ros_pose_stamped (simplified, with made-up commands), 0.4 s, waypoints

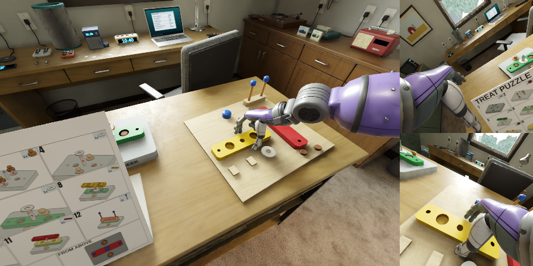R 443 -349 31, 0 21 -98, 100 1 0, 70, tips 15 4 125, 24 89 126, 6 88 125, -10 40 66. L 453 398 348, 0 0 -100, -100 0 0, 96, tips 15 12 123, 21 -106 124, 4 -106 125, -13 -107 122. Base. Head -27 45. Camera 179 -37 439, 62 -32 -71, -46 -89 0
right_pose: {position: {x: 0.4428, y: -0.3491, z: 0.0306}, orientation: {x: -0.700, y: -0.706, z: -0.074, w: 0.074}}
right_gripper: {position: 0.0696}
right_thumb: {thumb_x: 0.0151, thumb_y: 0.0040, thumb_z: 0.1247}
right_index: {index_x: 0.0237, index_y: 0.0895, index_z: 0.1257}
right_middle: {middle_x: 0.0059, middle_y: 0.0876, middle_z: 0.1254}
right_ring: {ring_x: -0.0099, ring_y: 0.0401, ring_z: 0.0662}
left_pose: {position: {x: 0.4527, y: 0.3978, z: 0.3476}, orientation: {x: 0.707, y: -0.707, z: 0.000, w: 0.001}}
left_gripper: {position: 0.0960}
left_thumb: {thumb_x: 0.0151, thumb_y: 0.0120, thumb_z: 0.1231}
left_index: {index_x: 0.0211, index_y: -0.1057, index_z: 0.1242}
left_middle: {middle_x: 0.0040, middle_y: -0.1062, middle_z: 0.1253}
left_ring: {ring_x: -0.0125, ring_y: -0.1069, ring_z: 0.1216}
base: {forward: 0.0000, left: 0.0000, turn_left: 0.000}
head: {pan: -0.477, tilt: 0.793}

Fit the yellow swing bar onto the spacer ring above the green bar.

right_pose: {position: {x: 0.4428, y: -0.3491, z: 0.0226}, orientation: {x: -0.697, y: -0.709, z: -0.073, w: 0.074}}
right_gripper: {position: 0.0586}
right_thumb: {thumb_x: 0.0151, thumb_y: 0.0080, thumb_z: 0.1247}
right_index: {index_x: 0.0237, index_y: 0.0843, index_z: 0.1257}
right_middle: {middle_x: 0.0059, middle_y: 0.0794, middle_z: 0.1252}
right_ring: {ring_x: -0.0099, ring_y: 0.0400, ring_z: 0.0662}
left_pose: {position: {x: 0.4529, y: 0.3979, z: 0.3472}, orientation: {x: 0.707, y: -0.707, z: 0.000, w: 0.001}}
base: {forward: 0.0001, left: -0.0001, turn_left: 0.000}
